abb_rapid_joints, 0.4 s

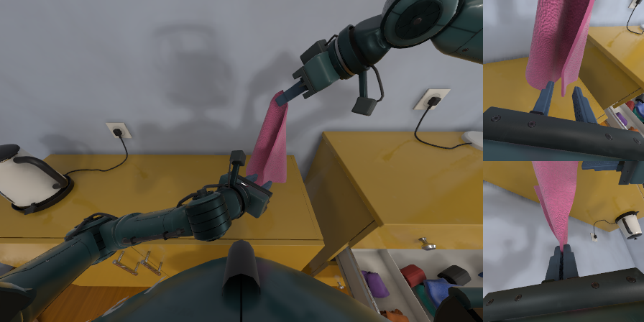R joints 116 53 -89 116 98 -59 -159, 469 -94 653, 48 53 -70, -74 67 -1, 3. L joints 43 21 -70 134 4 -81 51, 392 -53 459, 72 -51 -47, -58 -82 -1, 33. Torso joints 428. Base. Head 0 43. Camera 112 0 798, 73 0 -68, 0 -100 0
T_ROB_R: MoveAbsJ [115.8,52.5,-89.1,116.0,98.3,-58.9,-159.3], vmax, fine, tool0;
T_ROB_R: g_MoveTo 2.8;
T_ROB_L: MoveAbsJ [42.5,20.8,-69.7,134.3,3.9,-81.5,51.0], vmax, fine, tool0;
T_ROB_L: g_MoveTo 33.2;
Set_torso [427.8];
Set_base [0.0,0.0,0.0];
Set_head [-0.1,43.1];

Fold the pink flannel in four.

T_ROB_R: MoveAbsJ [115.8,52.5,-89.0,115.9,98.5,-58.9,-159.5], vmax, fine, tool0;
T_ROB_R: g_MoveTo 0.3;
T_ROB_L: MoveAbsJ [43.4,19.4,-70.5,128.7,3.8,-77.4,51.3], vmax, fine, tool0;
Set_base [0.1,0.1,0.0];
Set_head [0.0,43.1];
